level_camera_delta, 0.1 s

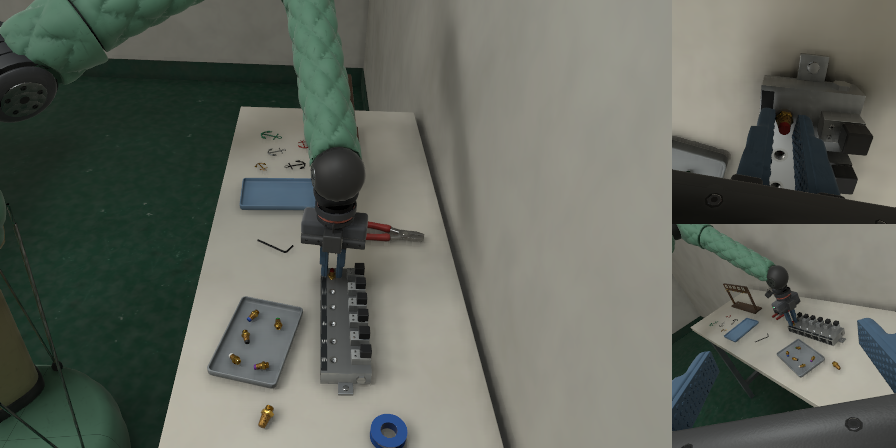R -356 336 260, 64 19 74, 74 9 -67, 110. L 27 714 766, 0 100 0, 99 0 -10, 16. Camera 1563, 3 62 78, 100 -5 0

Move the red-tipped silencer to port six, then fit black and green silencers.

R500500500500500500500 L501500500500553500500
